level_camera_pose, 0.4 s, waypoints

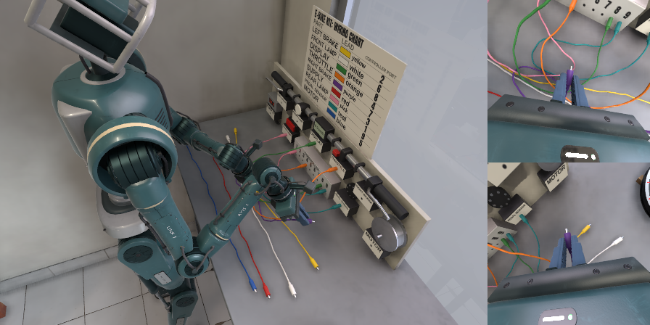R 172 755 542, 55 83 -8, -15 0 -99, 11. L 60 815 746, 48 82 31, 54 1 -84, 11. Base. Camera 908, 0 70 71, 100 0 0
R543689385555583492485500401011 L515704436548582531554501416011 B500500500

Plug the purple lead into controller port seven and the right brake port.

R543689385555583492485500401000 L515704436548582532554501416000 B500453500
